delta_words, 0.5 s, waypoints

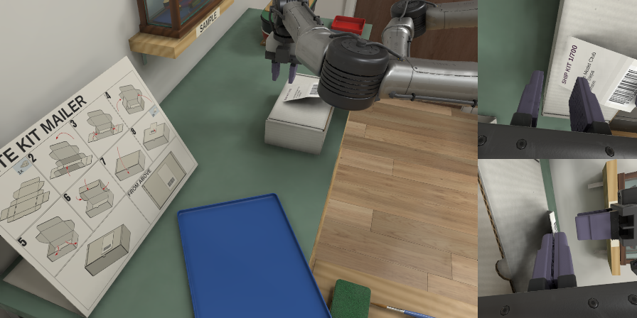R 225 536 879, -99 16 -5, -16 -99 5, 0. L 119 513 912, 0 100 0, 94 0 -33, 32. Base. Camera 1451, 0 66 75, 100 0 0

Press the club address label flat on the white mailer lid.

R right 7 down 21 near 2 close 1 L right 1 down 46 near 1 tipaway 0 B500500500
